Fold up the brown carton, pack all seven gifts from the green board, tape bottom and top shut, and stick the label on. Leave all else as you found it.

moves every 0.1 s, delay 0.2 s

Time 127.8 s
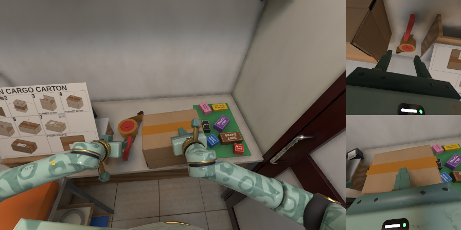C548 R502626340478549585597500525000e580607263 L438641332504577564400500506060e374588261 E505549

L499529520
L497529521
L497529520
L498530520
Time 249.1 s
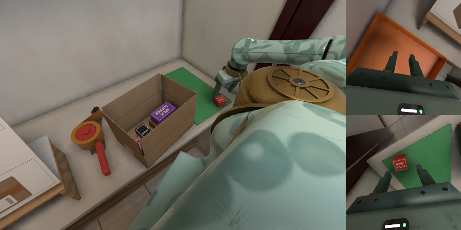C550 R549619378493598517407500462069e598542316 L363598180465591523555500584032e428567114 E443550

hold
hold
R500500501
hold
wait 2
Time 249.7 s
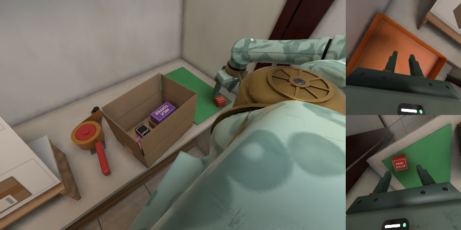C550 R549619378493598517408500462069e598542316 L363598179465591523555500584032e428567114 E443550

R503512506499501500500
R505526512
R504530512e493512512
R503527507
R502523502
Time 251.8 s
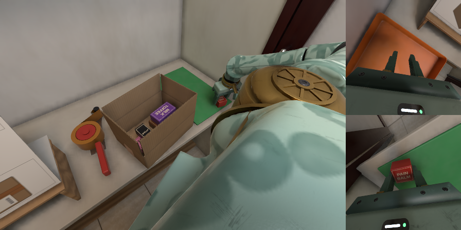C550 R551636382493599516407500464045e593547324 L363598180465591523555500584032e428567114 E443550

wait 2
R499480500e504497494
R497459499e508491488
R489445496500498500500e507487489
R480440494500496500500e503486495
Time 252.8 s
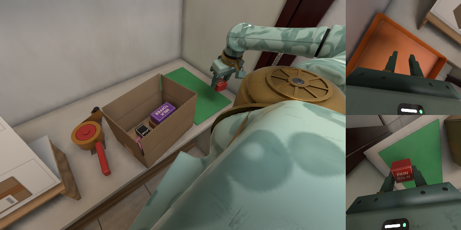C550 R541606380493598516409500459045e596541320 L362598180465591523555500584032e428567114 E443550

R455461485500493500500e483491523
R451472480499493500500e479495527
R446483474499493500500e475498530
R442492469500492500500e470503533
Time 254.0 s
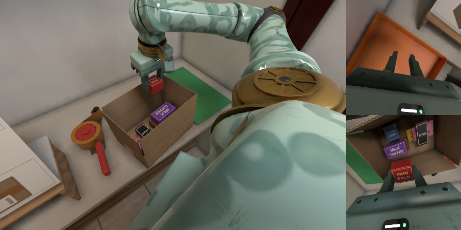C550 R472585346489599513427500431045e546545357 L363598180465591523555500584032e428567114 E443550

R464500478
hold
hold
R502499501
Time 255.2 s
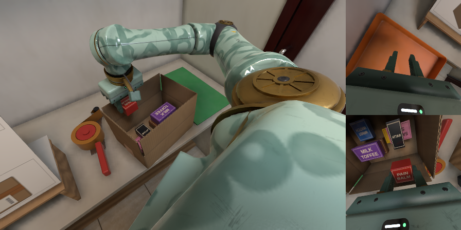C550 R456598337487598512432500427045e529552359 L363598180465591523555500584032e428567114 E443550

R501532500
R501533500
R501533500
R501533500
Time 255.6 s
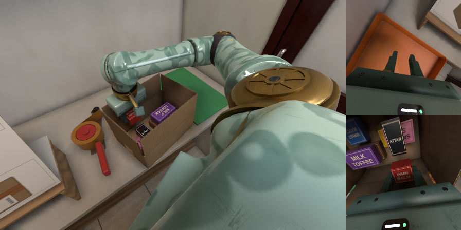C550 R456614337487598512432500427045e530560358 L363598180465591523555500584032e428567114 E443550

R501533500
R501531499
R501528499
R500523500
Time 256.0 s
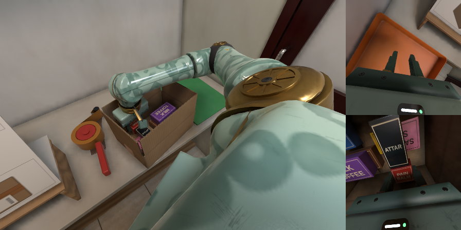C550 R456627338487598512432500427045e531565356 L363598180465591523555500584032e428567114 E443550

R500517500500499500511
R500508499
R501503500
hold
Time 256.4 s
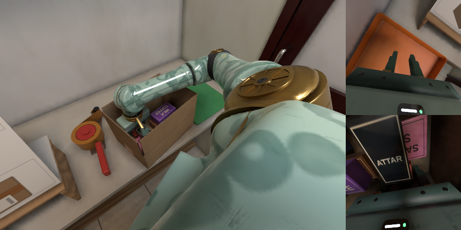C550 R456635338487598512432500427056e531570355 L363598180465591523555500584032e428567114 E443550

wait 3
R500499499
hold
R501499499
hold
hold
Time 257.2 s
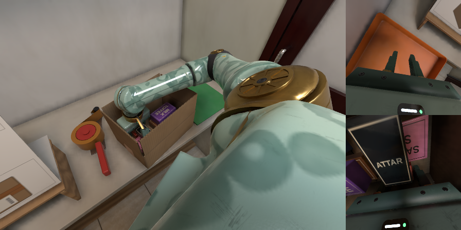C550 R456636337487598512432500426056e531570355 L363598180465591523555500584032e428567114 E443550

R500500500
hold
Re497494502
Re494486505
Re492482506
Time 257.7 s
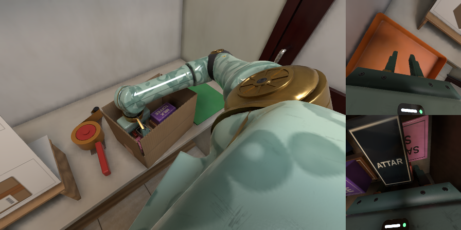C550 R456636337487598512432500426056e530569355 L363598180465591523555500584032e428567114 E443550

Re492480506
Re491479506
Re490479505
Re490480504
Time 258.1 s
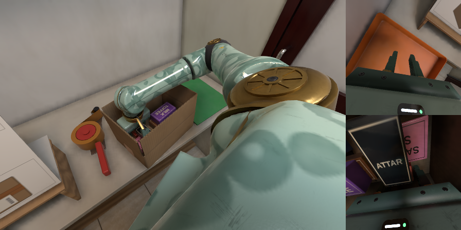C550 R456636337487598512432500427056e527561358 L363598180465591523555500584032e428567114 E443550

Re492482503
R501499501
hold
hold
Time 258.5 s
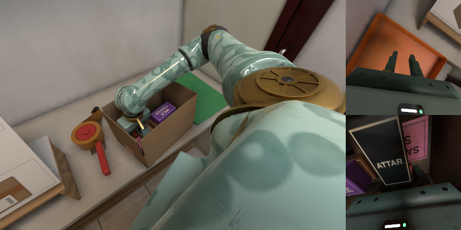C550 R456636337487598512432500426056e525555359 L363598180465591523555500584032e428567114 E443550

hold
R499476499500501500500
R499452500
R499440500
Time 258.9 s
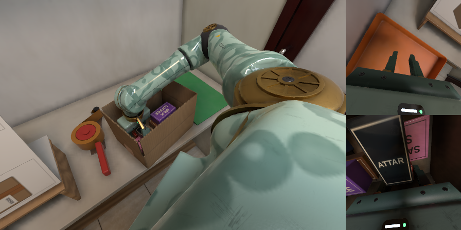C550 R456632337487598512432500427056e525553359 L363598179465591523555500584032e428567114 E443550

R499440500500500499500
R499440500
R499439499500500499495
R499443496500497499500
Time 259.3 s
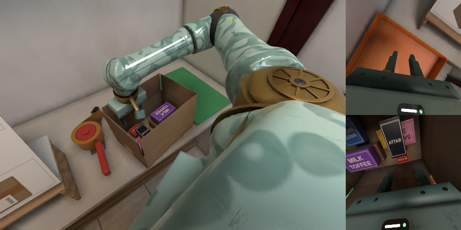C550 R456608337487598512432500427056e528542360 L363598180465591523555500584032e428567114 E443550

R499450493500491499494
R499462486500481498500
R499475478500472497494
R499484474499467497500
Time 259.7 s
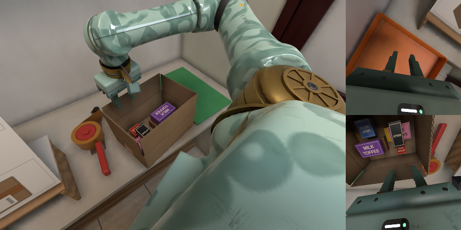C550 R456587334487599510442501418045e528534359 L363598180465591523555500584032e428567114 E443550

R499487473499465497494
R500487472499464497500
R500486472499464498494
R499484473499464498500
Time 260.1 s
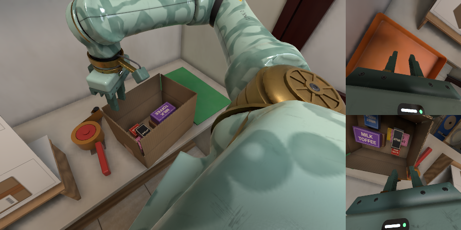C550 R455581323487599503488502401033e524531359 L363598180465591523555500584032e428567114 E443550

R499483473499464499494
R499482473499464500500
R499482473499464501494
R499481473499463501500
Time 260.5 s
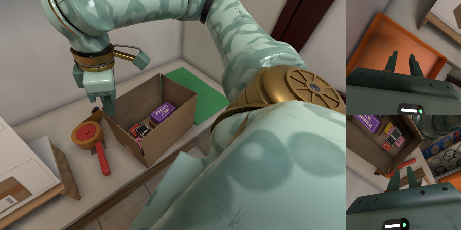C550 R455574312489599496540501408021e517529358 L363598180465591523555500584032e428567114 E443550

R499480474499463502495
R498480474499464503500
R497482474498465503497
R495484475498464503500
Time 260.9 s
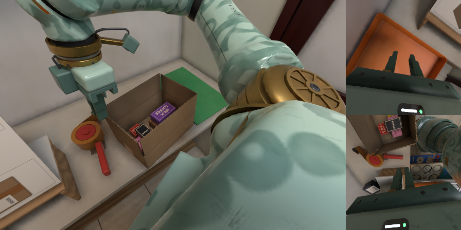C550 R454566301489599490581503442009e510527356 L363598180465591523555500584032e428567114 E443550

R493485475498464504497
R490489477498465505500
R488493478498465506500
R485499480498464507500
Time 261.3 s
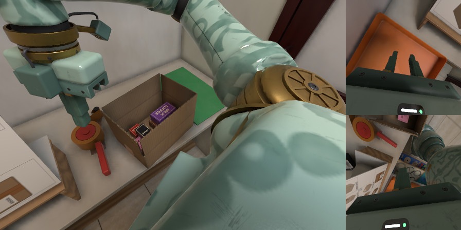C550 R451560290491598482599507489000e500528354 L363598180465591523555500584032e428567114 E443550

R484504483499467507500
R489504490499479504500
R496502496
hold
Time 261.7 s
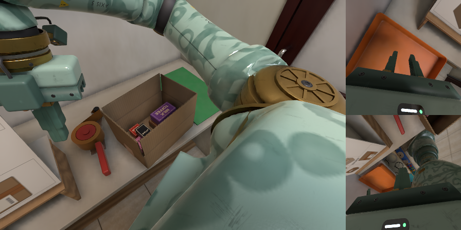C550 R446560284492597477593516533000e490534350 L363598180465591523555500584032e428567114 E443550

R501499500
R499500499500498501500
R494505494499486504500
R489512488499473507500
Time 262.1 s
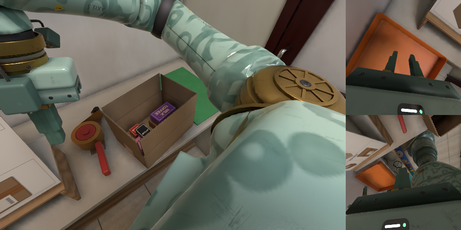C550 R445560283492597476593516534000e490535350 L363598180465591523555500584032e428567114 E443550

R485519486498466509500e479539486
R484524486498465509500e481546485
R485530486498465510500
R486535487498465511500
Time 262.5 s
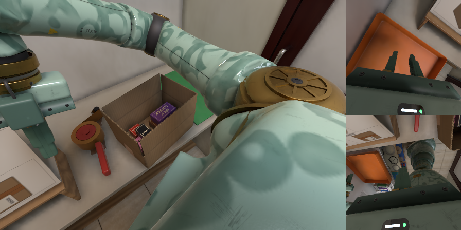C550 R439567278492595470566527570000e483549345 L363598180465591523555500584032e428567114 E443550

R487539488498465511500
R488539489498468511500
R493525493498480507500
R498509497
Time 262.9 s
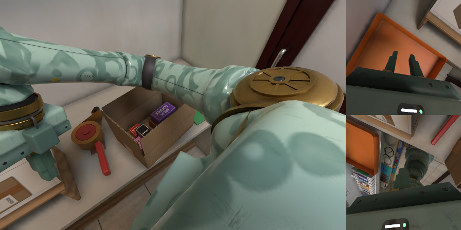C550 R433583273494593464520536591000e480571336 L363598180465591523555500584032e428567114 E443550

R500500500500499501500
Re500503498
R501500500
hold
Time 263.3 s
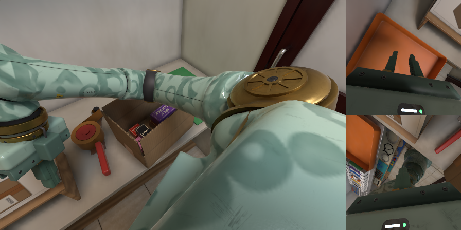C550 R433585273494593463513538592000e480574335 L363598180465591523555500584032e428567114 E443550

E502500
E517500
E544500
E579500
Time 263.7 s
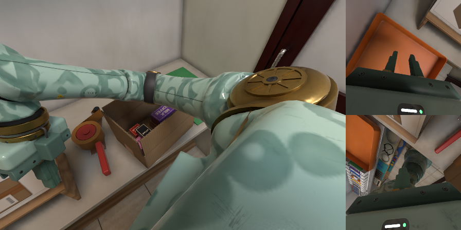C550 R433586273494593463515538591000e481575335 L362598181465591524556500583032e426567115 E443550

E611500
E633500
E641500
E635500
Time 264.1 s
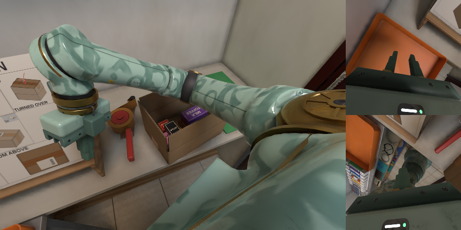C550 R454586293480593468549538579000e522575331 L353598236477591535583500555032e387567150 E466550

E615500
E584500
hold
hold
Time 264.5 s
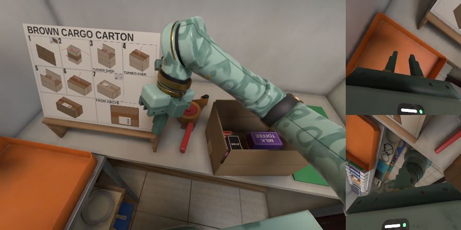C550 R490586305467593482581538544000e568575305 L373598305497591542600500507032e361567213 E496550

hold
hold
hold
hold
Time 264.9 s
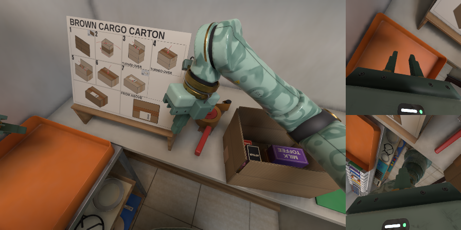C550 R496586305466593485584538538000e573575299 L379598314500591542600500499032e360567223 E500550

hold
R500498500 L500498500
R500494499e506483502 L500494499e499493499
R500487499e512468502 L500487499e499484498
R501480499501500500500e512459500 L500479499e498476498
R501475499e510456499 L501474499e498472499
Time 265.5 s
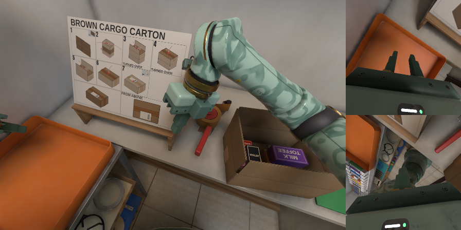C550 R496585306466593485585537538000e576570300 L379598314500591542600500499032e359566224 E500550

R501472500e508456499 L501472499e498471499
R500474500e505462498 L500475500e498472499
R500478499e504469497 L500478500e498474498
R500479500e503471496 L500479500e499476499
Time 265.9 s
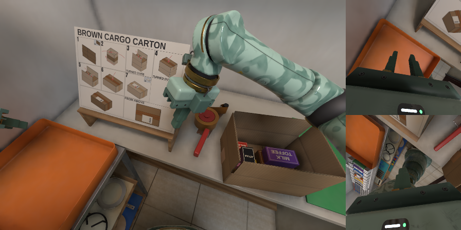C550 R496583309466593486584537539000e579562303 L379596317500591542600500499032e358564227 E500550

R501478500e503470496 L500478500e499475499
R501478500e502470496 L500478500e499474498
R501478499e502471496 L500477500e499473498
R500477500e501470497 L500477499e499473498
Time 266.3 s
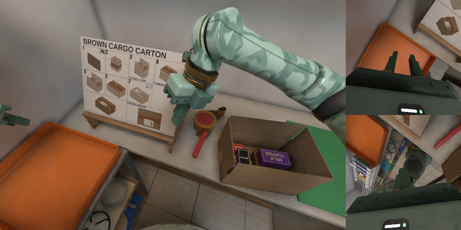C550 R496584311466593485584537539000e580561304 L379596320500591542600500499032e358564229 E500550

R500478500e501470497 L501478500e499474499
R500479500e502470497 L501479500e499474499
R501482500e502474497 L500482500e499475499
R501487500499500500500e501480497 L500488499e500481498
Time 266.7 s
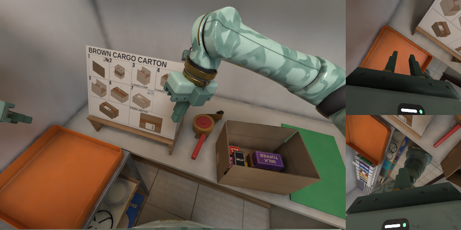C550 R496584314466593486584537539000e581556304 L380597323500591542600500499032e358561231 E500550

Re500488499
hold
L500500500
hold
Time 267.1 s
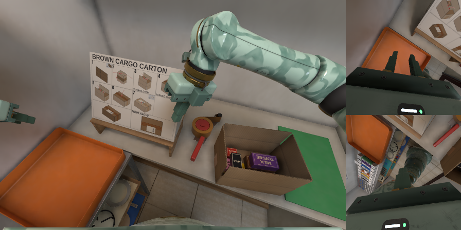C550 R496586315466593485584537538000e582555305 L379599323500591542600500499032e357561232 E500550

hold
R500499499 B500499499
B498495492
B495486478
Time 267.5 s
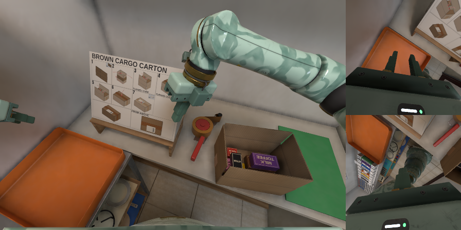C550 R496586315466593485584538538000e582555305 L379598323500591542600500499032e358560232 E500550

B491476461
B488467447
B485461437
B483456431
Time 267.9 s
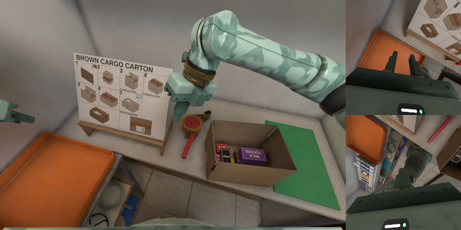C550 R496586315466593485585537538000e582555304 L380599323501591542600500499032e358561232 E500550

B482455428
B483456429
B484460436
B487466445
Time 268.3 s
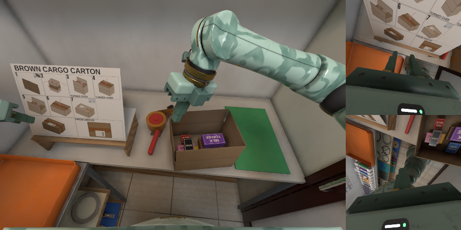C550 R496586315465593485584538538000e581555304 L379598323500591542600500499032e357560232 E500550

B490474458
B494483473
hold
hold
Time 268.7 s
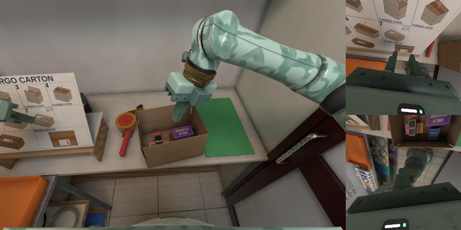C550 R495586315465593485584538538000e581555305 L379598323500591542600500499032e357560232 E500550

hold
hold
hold
hold
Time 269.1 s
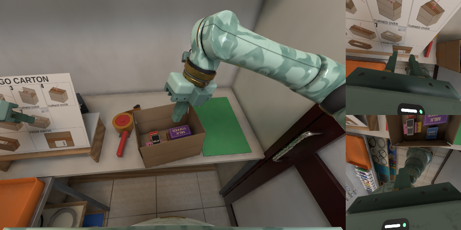C550 R496586315466593485584538538000e582555304 L380599323500591542600500499032e358560232 E500550

hold
hold
hold
Le503513500
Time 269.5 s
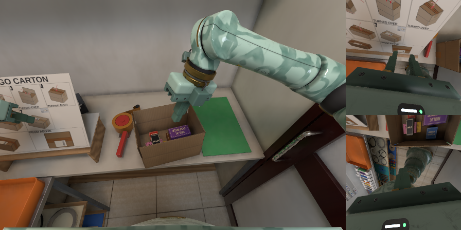C550 R496586315466593485584538538000e582555304 L379598323500591542600500499032e358560232 E500550

Le507525503
Le511533506
Le513535508
Le516535510
